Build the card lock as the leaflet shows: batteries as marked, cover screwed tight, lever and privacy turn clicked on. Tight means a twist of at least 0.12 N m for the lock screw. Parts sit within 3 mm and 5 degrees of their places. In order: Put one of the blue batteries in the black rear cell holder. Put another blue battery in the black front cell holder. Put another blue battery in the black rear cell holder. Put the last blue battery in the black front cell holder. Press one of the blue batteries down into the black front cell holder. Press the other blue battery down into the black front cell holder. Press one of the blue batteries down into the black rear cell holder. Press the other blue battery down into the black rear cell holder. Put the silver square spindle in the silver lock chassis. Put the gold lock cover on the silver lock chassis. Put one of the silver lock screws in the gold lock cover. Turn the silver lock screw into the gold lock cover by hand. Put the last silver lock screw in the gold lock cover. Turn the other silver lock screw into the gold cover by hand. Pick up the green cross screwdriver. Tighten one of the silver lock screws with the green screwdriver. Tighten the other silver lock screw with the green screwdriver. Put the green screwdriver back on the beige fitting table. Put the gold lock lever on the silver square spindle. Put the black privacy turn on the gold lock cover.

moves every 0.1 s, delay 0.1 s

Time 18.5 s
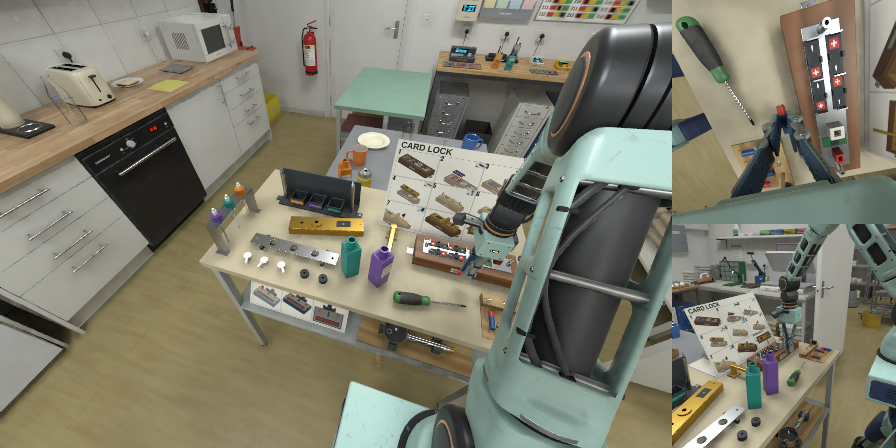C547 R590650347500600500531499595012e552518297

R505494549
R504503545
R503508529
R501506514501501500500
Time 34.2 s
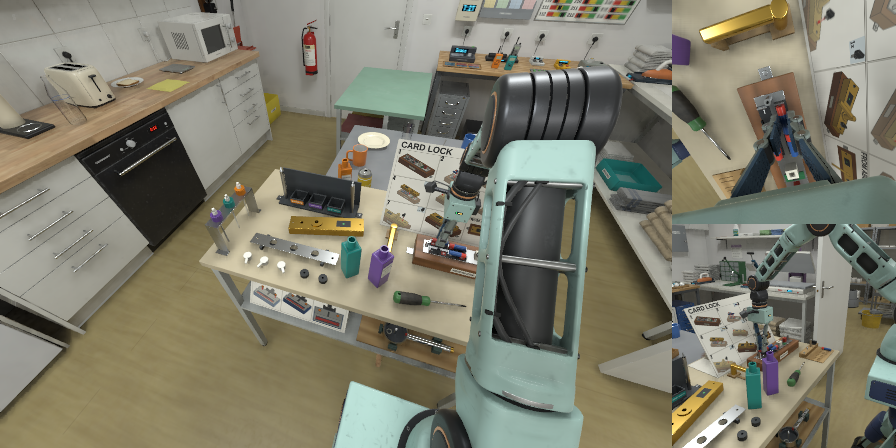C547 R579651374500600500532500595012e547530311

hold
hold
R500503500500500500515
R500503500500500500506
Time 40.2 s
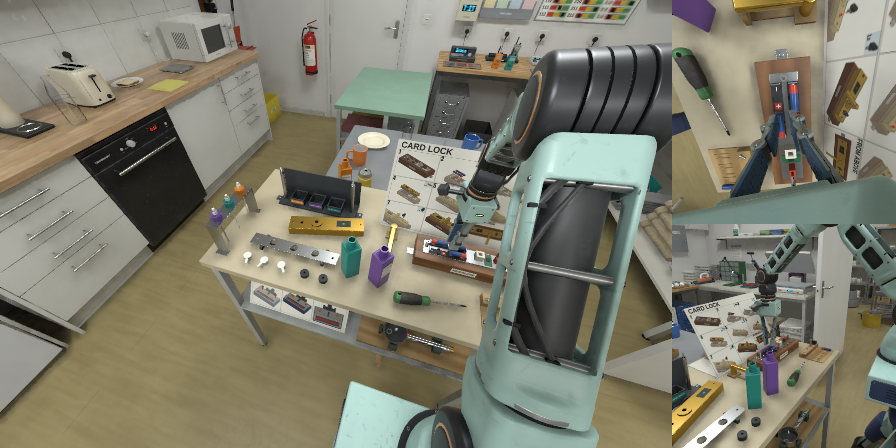C547 R586644364500600500510500599018e551522302

R529500456499471500500
R530500456500471500500
R531500455500471501500
R531500455499471500500
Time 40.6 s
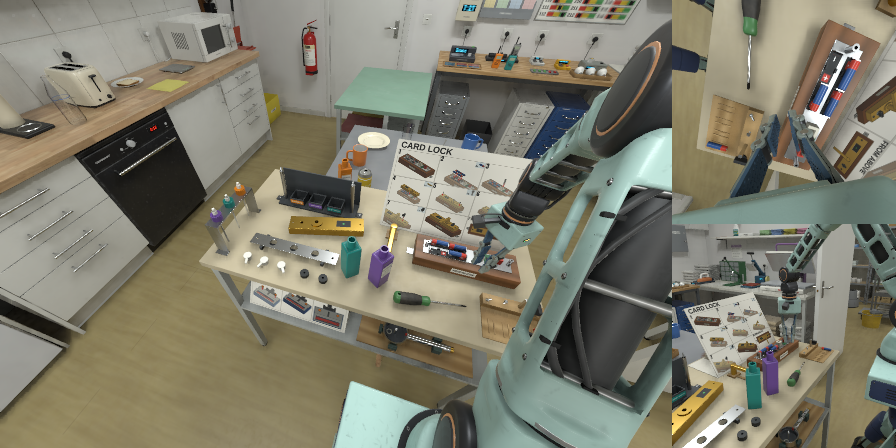C547 R599644344500600501466500594018e559516291

R531500455499470500500
R530500455499470500500
R530500455500471500500
R530502456500471500500
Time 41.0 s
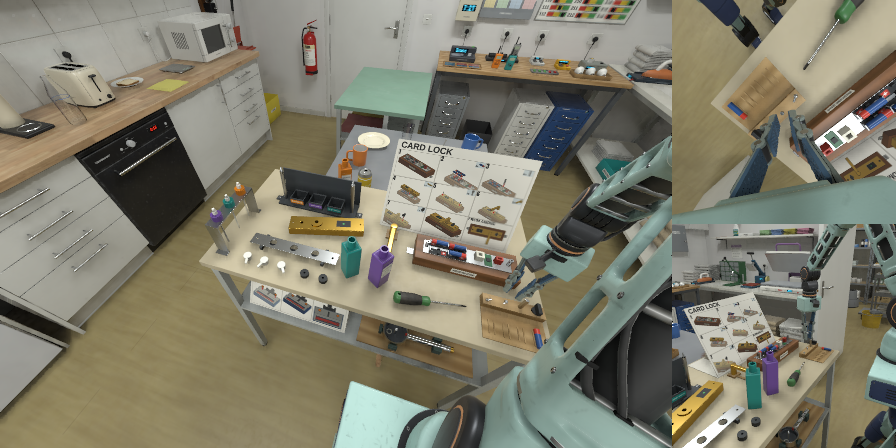C547 R611644326500600500433500574018e567513280

R526509462500474500500
R519522471499480500500
R513528481499487500500
R507525490500494500500
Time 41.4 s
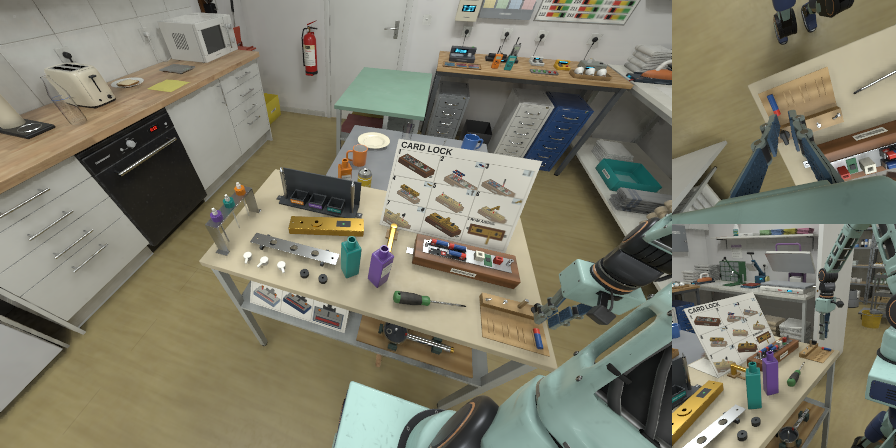C547 R622647308500600500409500542018e575514273

R503515496500498499500
R500506499
hold
R500500500500500500500
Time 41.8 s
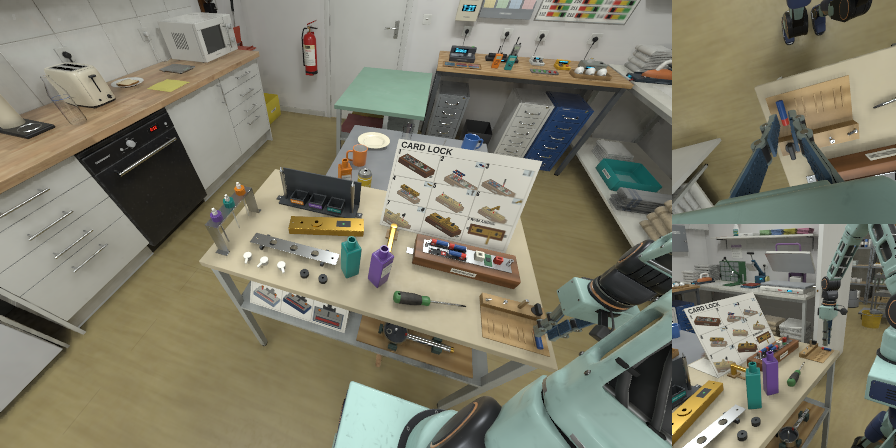C547 R625656304500600500406500533018e580517274

hold
hold
R500503500500500500505
R501508499500499500500
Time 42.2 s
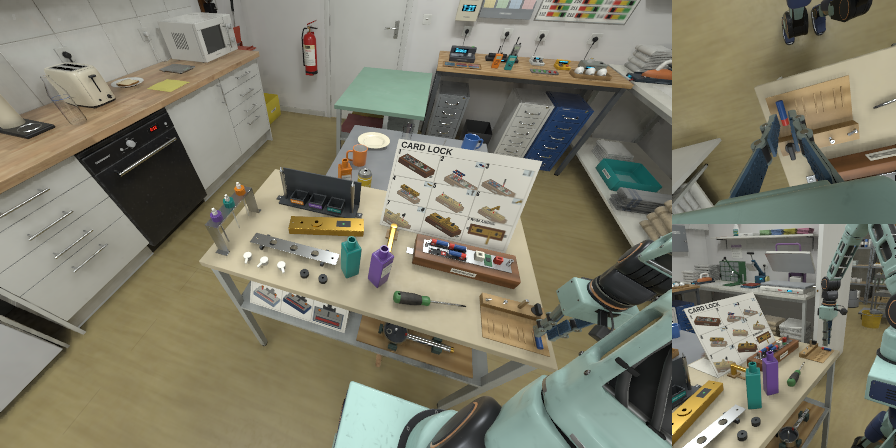C547 R625656304500600500406500533018e580517274

R502513499
R501515499500499500500
R501512500
R500508500
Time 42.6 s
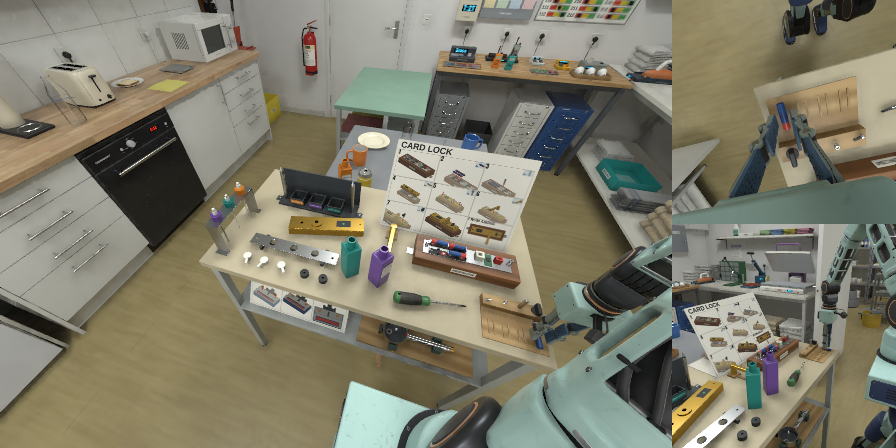C547 R626661304500600500405500532023e583520276

hold
hold
hold
R500500500500500500476
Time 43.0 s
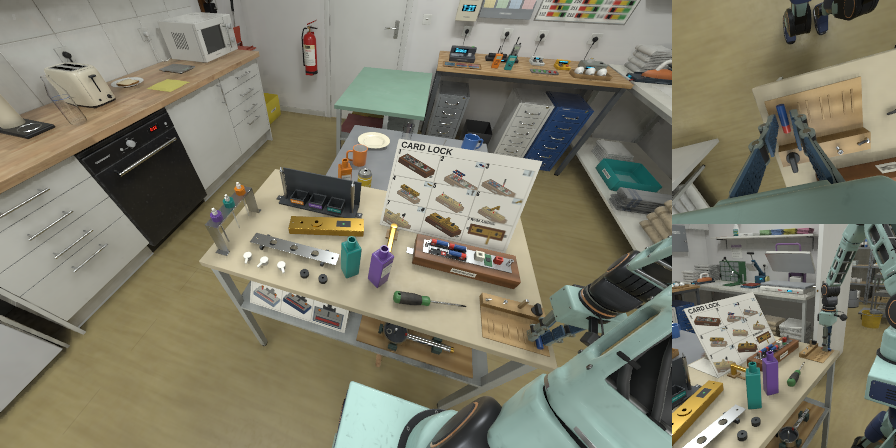C547 R626663304500600500405500531023e584521276

hold
hold
hold
hold
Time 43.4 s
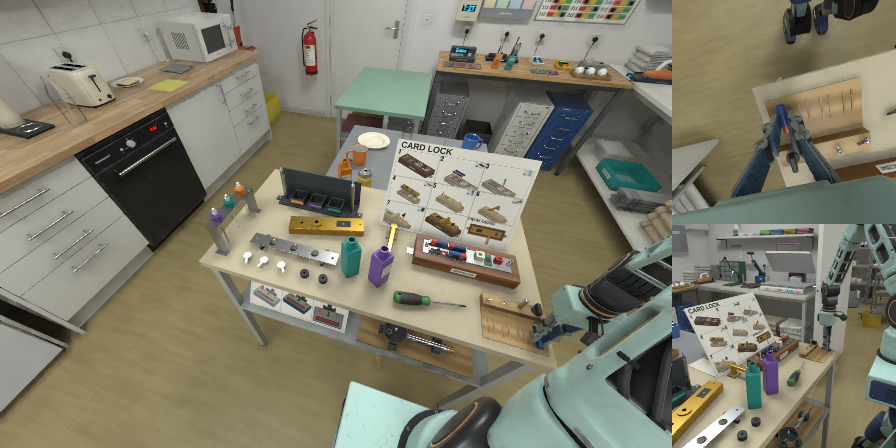C547 R626663304500600500405500531013e584521276

hold
R500497500
R499490501
R497478503500502500500
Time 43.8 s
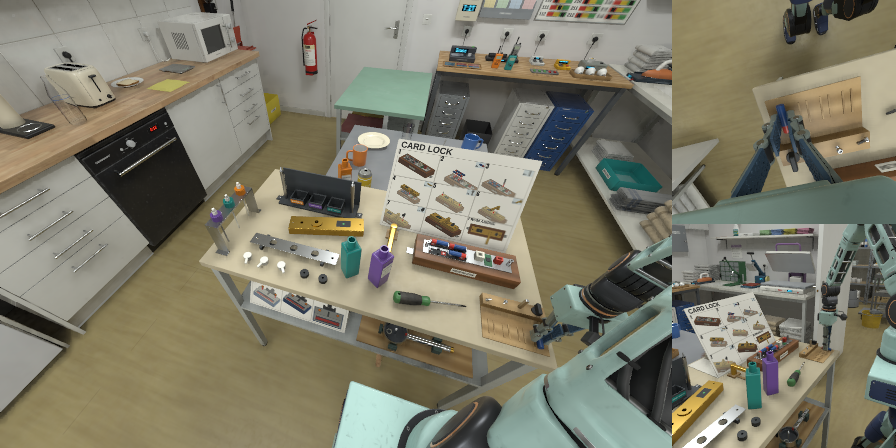C547 R626662304500600500405500531012e584521276

R494464507500506500500
R488461515500512500500
R480468525500518501500
R473481534499524501500
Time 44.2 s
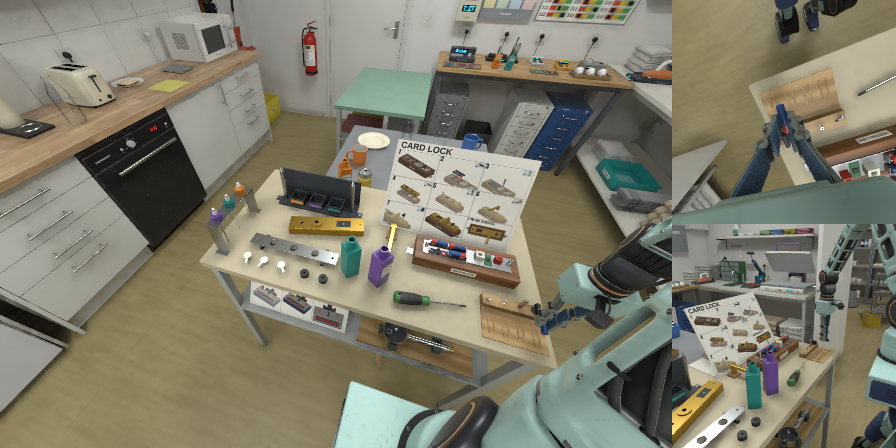C547 R622647309500600501410500544012e575514274

R467493541499529500500
R464499545500532500500
R464500544500533500500
R464500545500534500500
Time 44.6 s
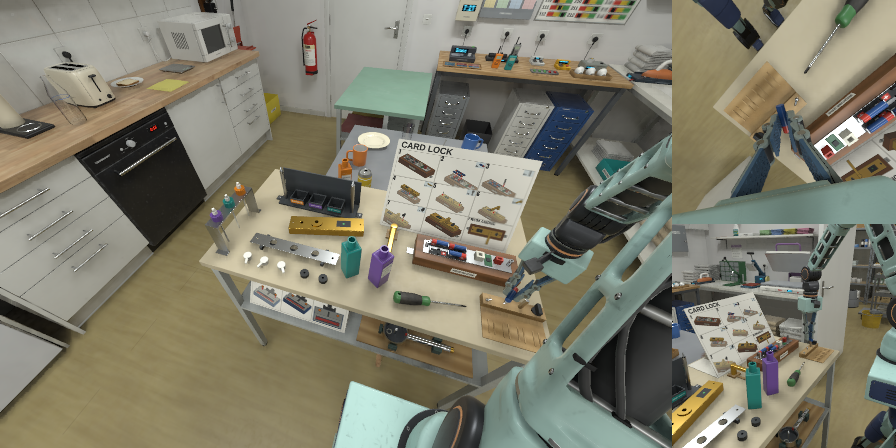C547 R609644325500600500433500574012e565513281

R464500545501533500500
R464500544501533500500
R464500544500533500500
R465501544500533500500
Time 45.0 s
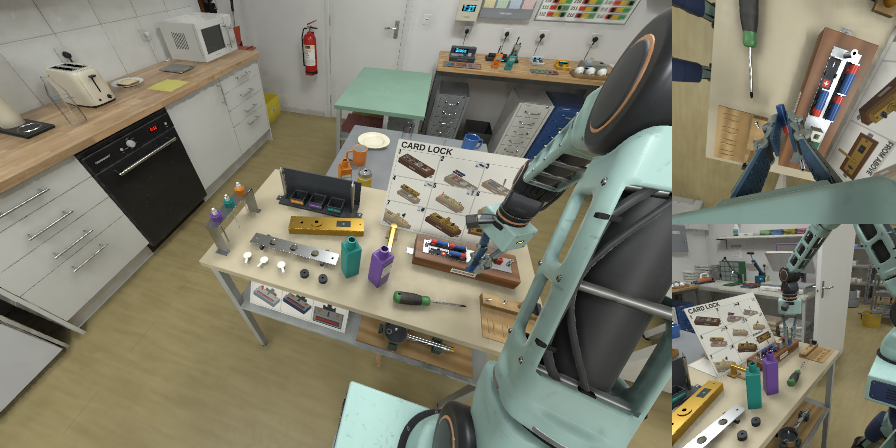C547 R591644348500600500485500599012e555516292

R466502543501532500500
R471504535501526500500
R481506523501518500500
R491505512501509500500
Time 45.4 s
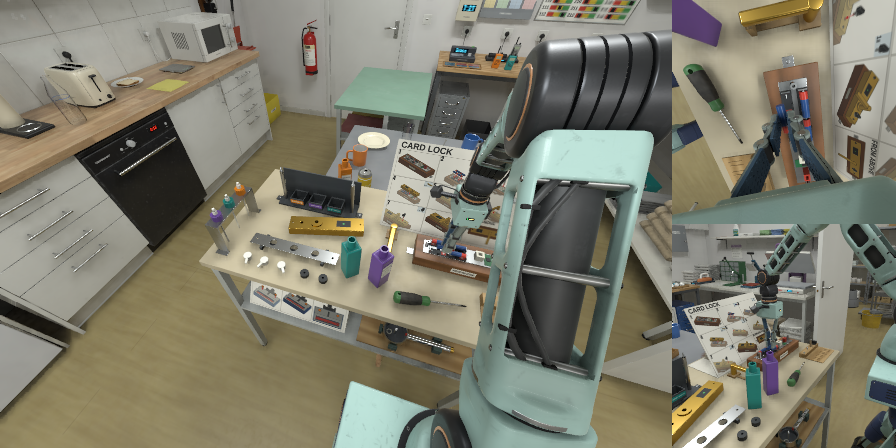C547 R578645364500600500527500596012e546521302

R497502504
R500500501500501500500
hold
hold
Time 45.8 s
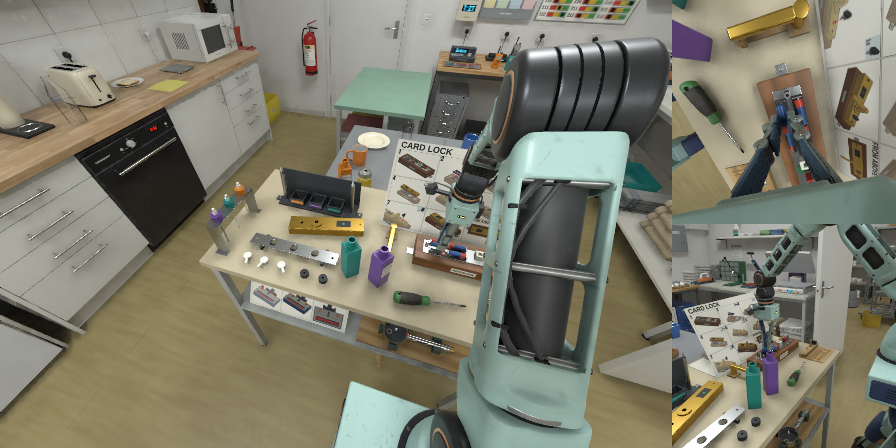C547 R576646367500600500532500595012e544523304

R501503500
R501507500
R501511500
R501513499
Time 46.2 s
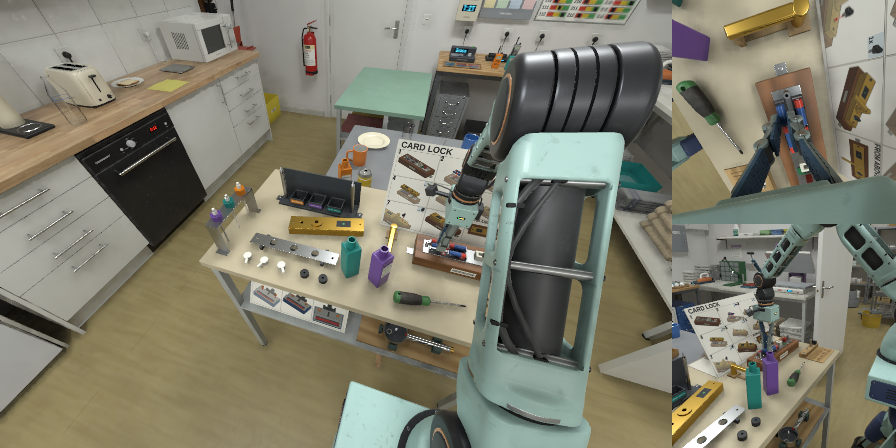C547 R577648367500600500532500595012e545524305

R501511500
R500507500
hold
hold
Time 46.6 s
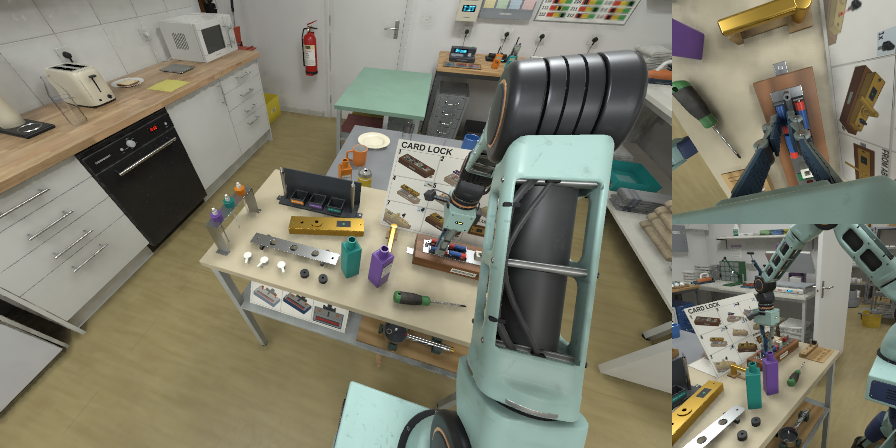C547 R577652367500600500532500595012e545526307

hold
R501503500500500500514
R501503500500500500506
hold
hold
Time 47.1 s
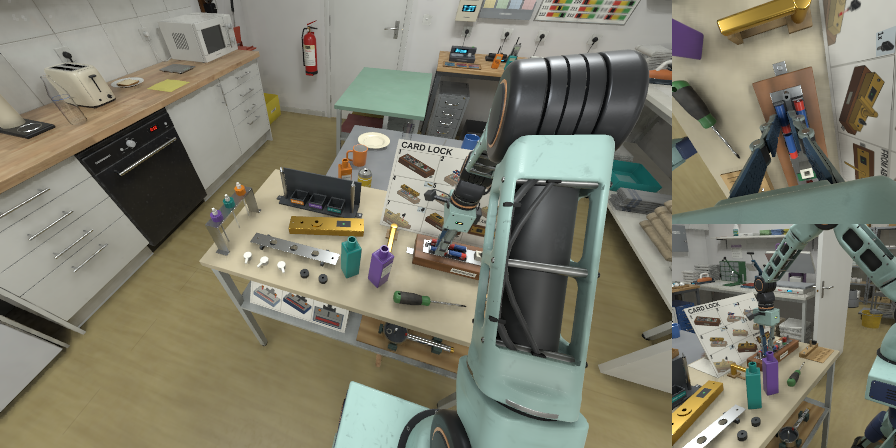C547 R577652367500600500532500595018e545526307

R500501499
R500496499
R500492499
R499489500
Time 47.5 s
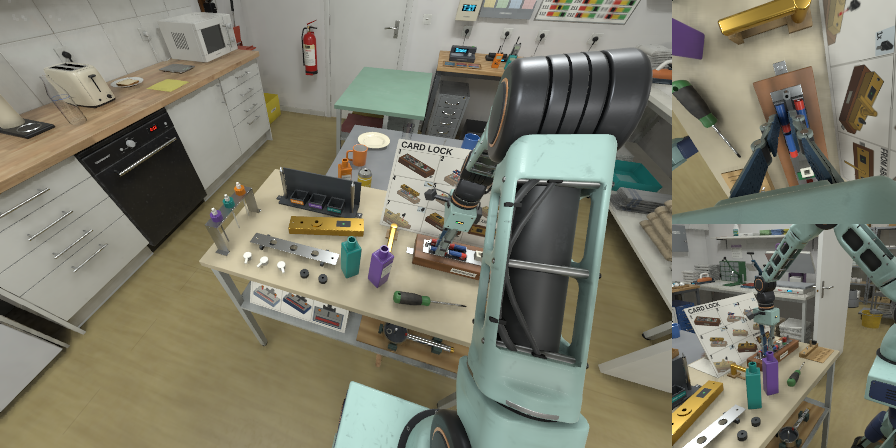C547 R577650366500600500532500595019e545525306

R500492501
hold
R500499500
hold
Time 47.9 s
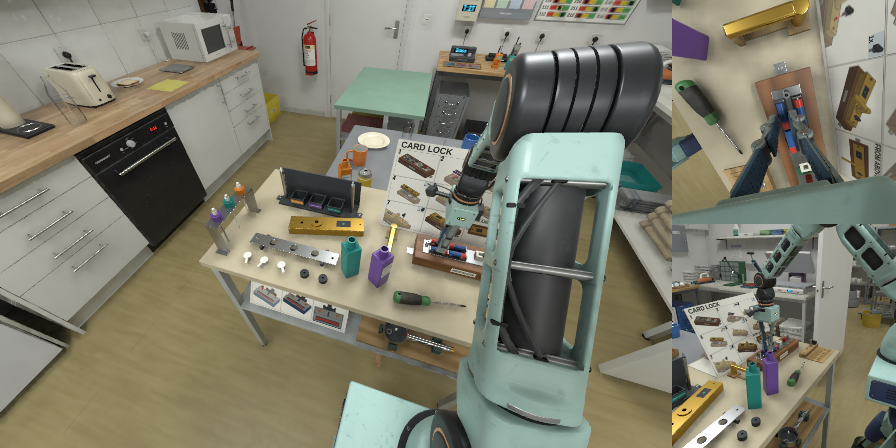C547 R577648367500600500532500595019e545524305

hold
R500500500500500500481
hold
hold
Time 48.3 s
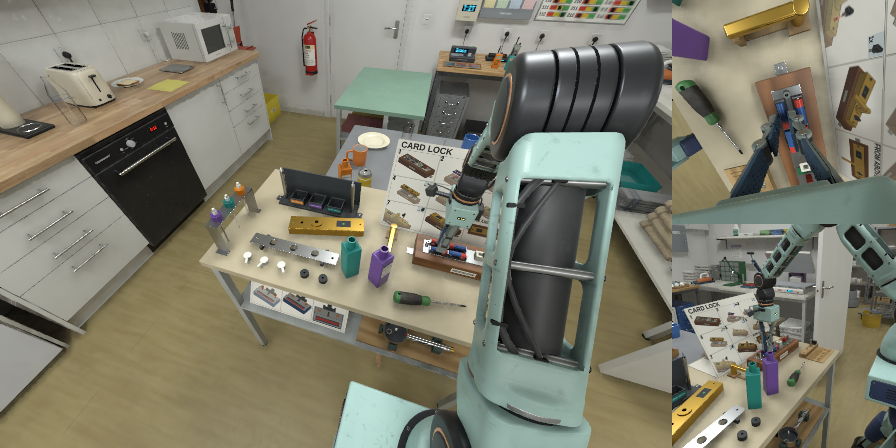C547 R577648367500600500532500595016e545524305

hold
hold
hold
R500503500
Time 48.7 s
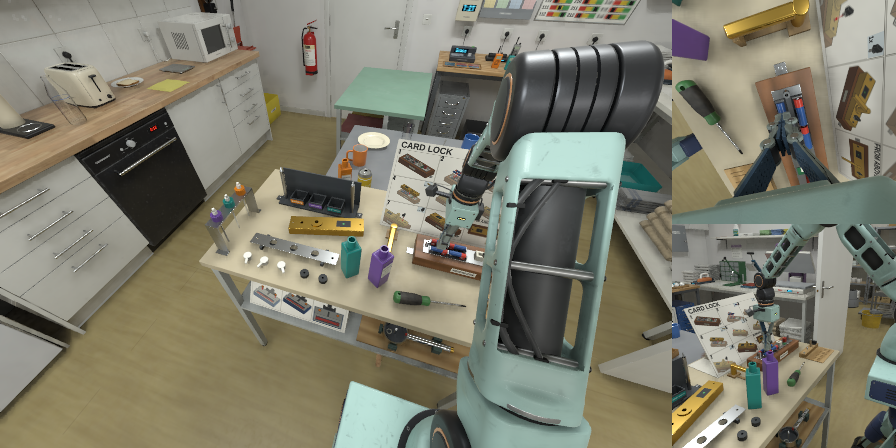C547 R577648367500600500532500595000e545524305

R500508500
R500510500
R500509500
R502504499
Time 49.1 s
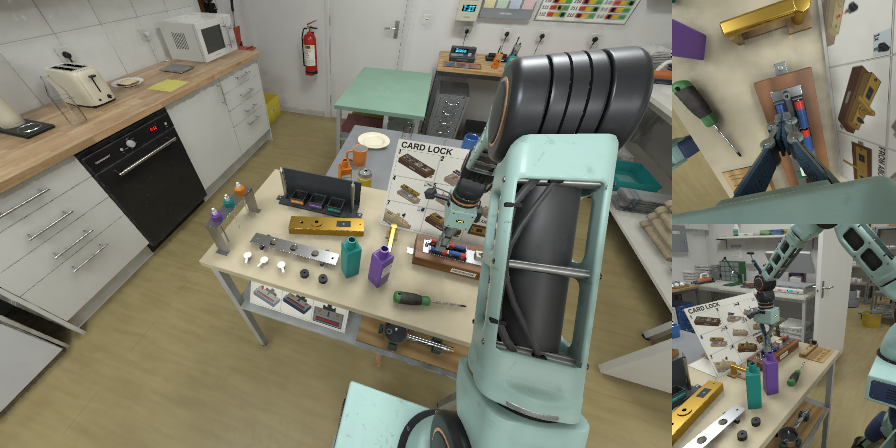C547 R577650367500600500532500595000e545525306

R506494497
R517491494499501500500
R531493490
R532502490
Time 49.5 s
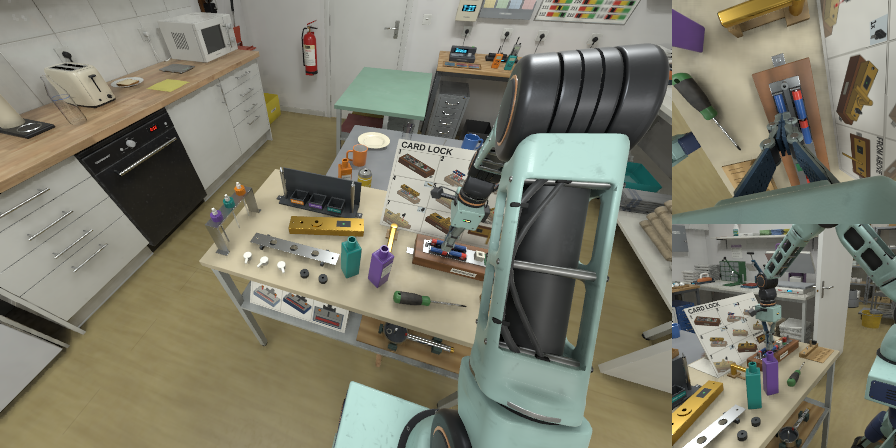C547 R580648365500600500533500595000e546524305

R519510494
R506510498
R501505499500500500500
R503499504
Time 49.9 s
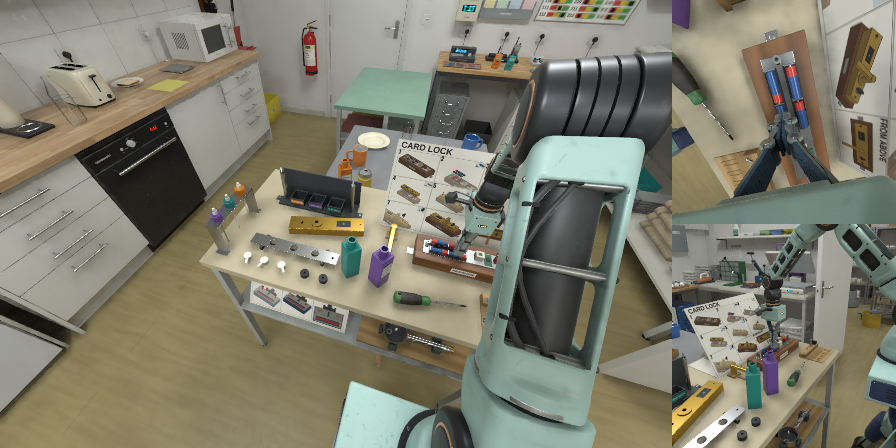C547 R590650362500600500533500595000e551526306

R506493514
R505495518
R504504515
R503510508
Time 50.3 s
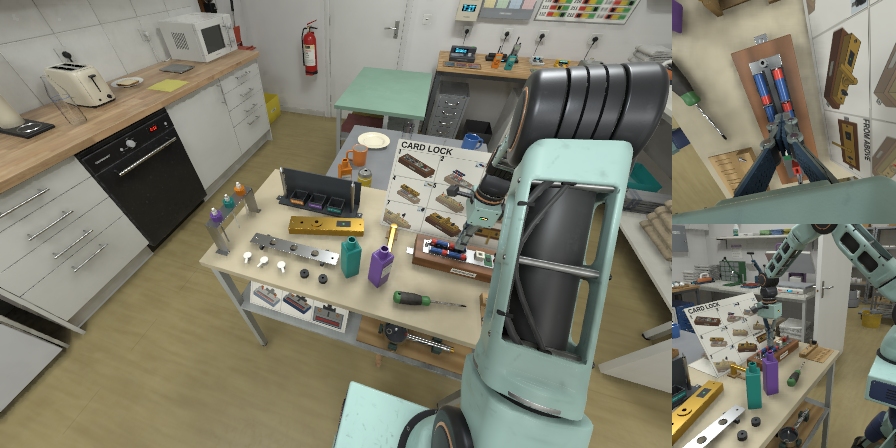C547 R591649368500600500533501594000e552528308

R501507504
R496500502
R489493504
R478491507
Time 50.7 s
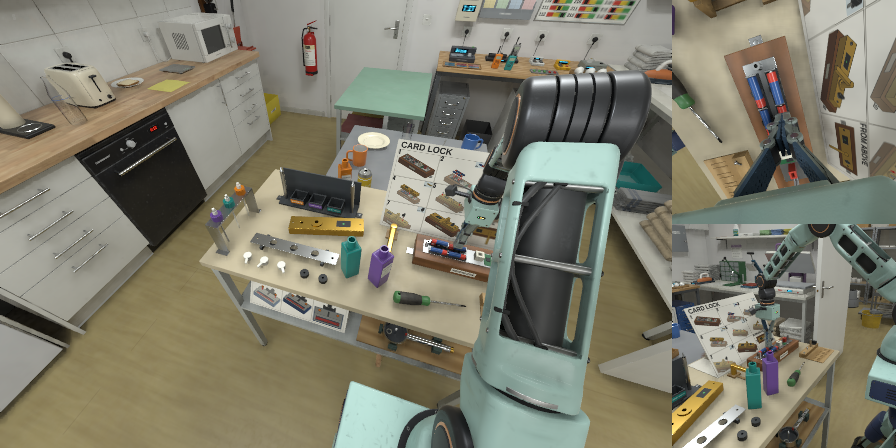C547 R591650370500600500533501594000e552530310

R469496510
R471504510
R485511505
R497512501
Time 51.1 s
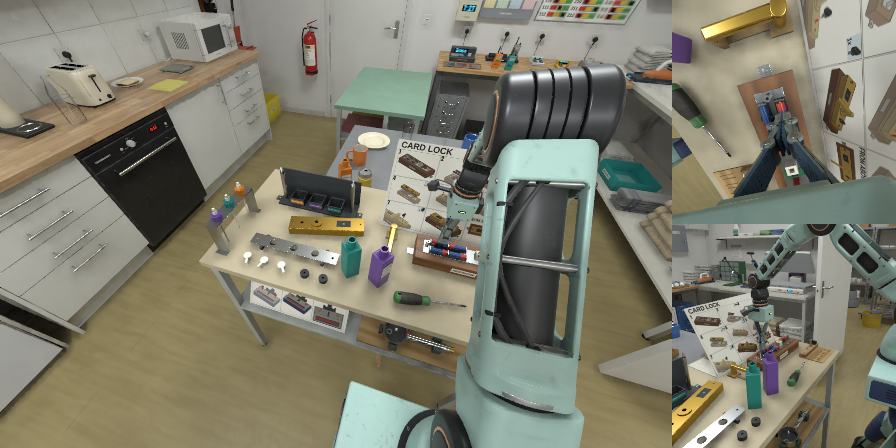C547 R580650373500600500533500594000e547529310

R499509500
hold
hold
R499502500500500501518
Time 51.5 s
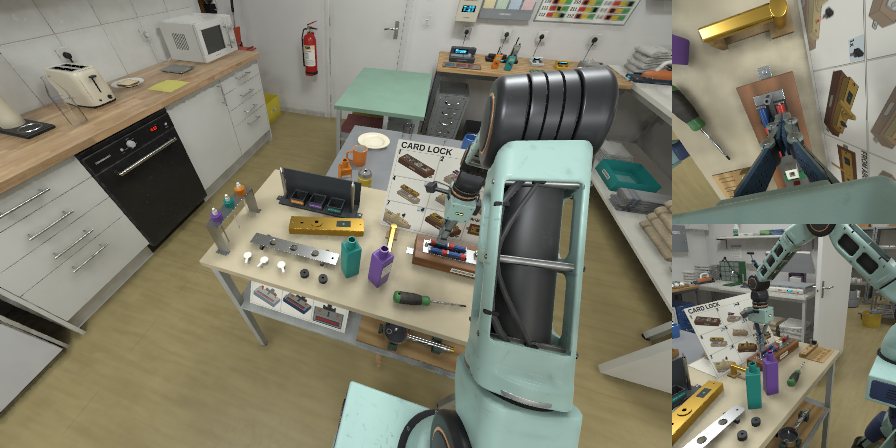C547 R580651374500600500533500594000e546530311

R500496499500499500500
R505486494500494500500
R512479486500488500500
R523483474500478501500
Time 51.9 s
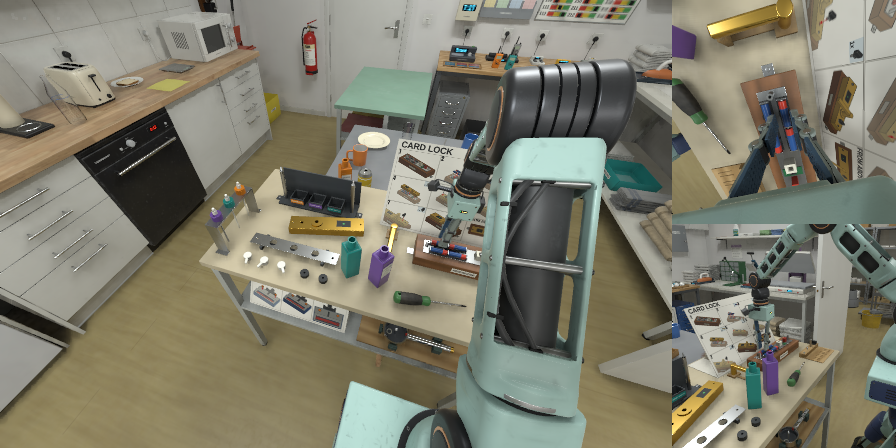C547 R580648372500600500529500596024e547528309

R531492465500468501500
R535498461500464500500
R535499460500463500500
R535500459500462500500
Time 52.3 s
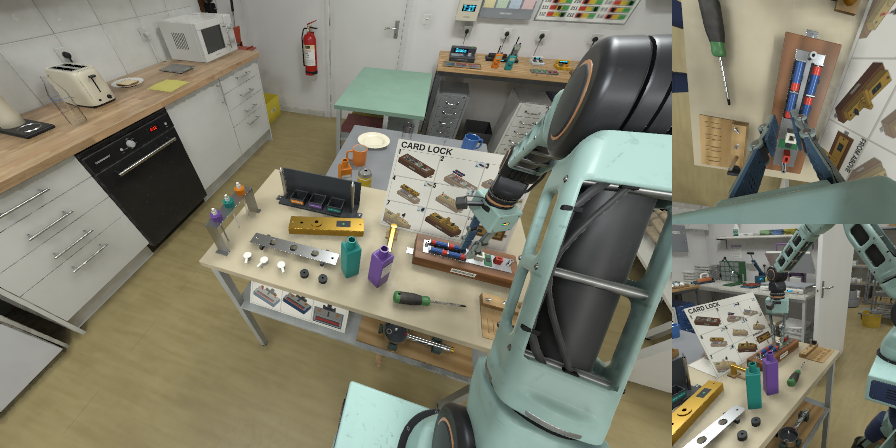C547 R594643356500600500479500598024e555521299

R536500459499462500500
R536500459499462500500
R535500459500463501500
R535502460500464500500
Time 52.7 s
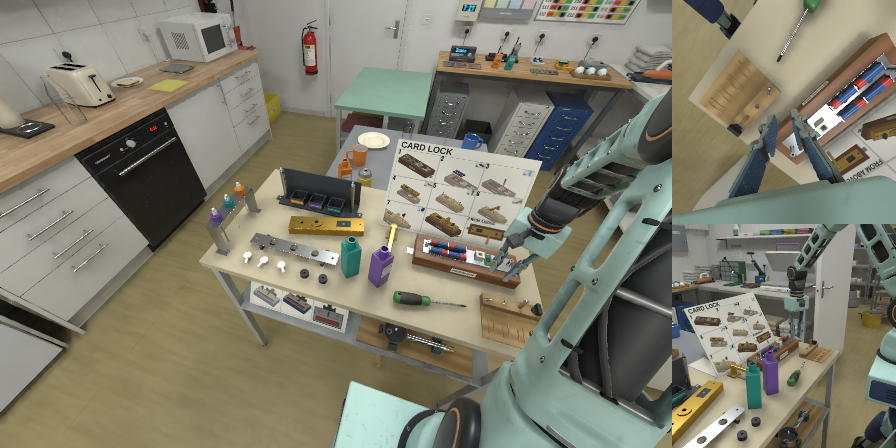C547 R610643338500600500429500571024e565517288

R532504464500466500500
R523506475500475500500
R513508485500486500500
R504506494
